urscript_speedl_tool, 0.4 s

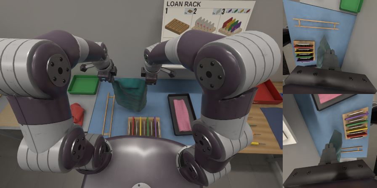R 43 512 403, -2 98 21, -8 21 -97, 2. L -159 513 417, 1 98 21, 9 -21 97, 2. Base. Head 5 57. Camera 1675, 0 84 54, 100 0 0

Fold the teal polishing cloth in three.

speedl(in_tool([0.004, 0.000, 0.000, 0.00, 0.00, 0.00]), a=5) # right
rq_move(255) # right
speedl(in_tool([-0.004, 0.002, 0.001, 0.00, 0.00, 0.00]), a=5) # left
rq_move(253) # left
set_base([0.000, 0.000, 0.000])
set_head([0.00, 0.00])
